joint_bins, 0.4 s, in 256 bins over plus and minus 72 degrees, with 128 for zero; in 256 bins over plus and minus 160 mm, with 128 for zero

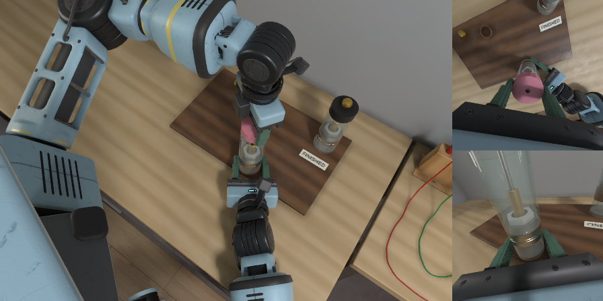R joints 80 -6 -79 78 -150 22 22, 486 296 37, 33 91 -27, 94 -34 0, 57. L joints -34 126 74 104 108 -94 -132, 487 299 192, 0 0 -100, 1 -100 0, 57. Torso joints 403. Base. Camera 310 -16 774, 16 43 -89, 94 -33 1

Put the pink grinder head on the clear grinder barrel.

128 128 128 128 128 128 128 107 127 127 127 129 127 130 128 99 128 128 128 128
